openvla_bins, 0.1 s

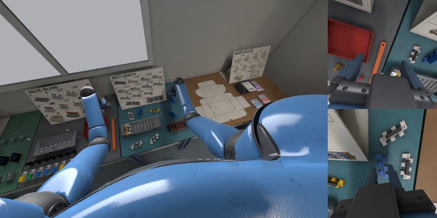R 81 -117 991, -12 32 94, 89 -39 25, 30. L -432 27 815, 0 53 85, 93 -32 20, 94. Base. Camera 848, 0 -53 -85

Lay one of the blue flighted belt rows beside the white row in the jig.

128 130 130 128 128 128 81 128 128 128 128 128 128 255 128 128 128
